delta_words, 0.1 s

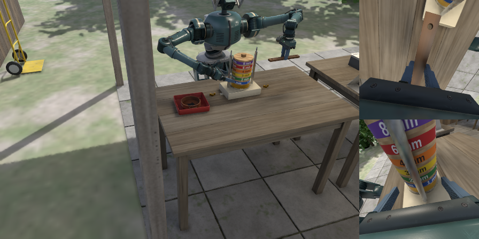R 308 885 1694, 87 42 25, 27 2 -96, 110. L 662 767 1728, -1 100 0, -28 0 96, 27. Base. Camera 1014, -1 59 81, 100 2 0

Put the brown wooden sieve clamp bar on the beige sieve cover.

R right 0 open 1 L left 14 up 49 near 3 tipaway 0 close 27 B500500500
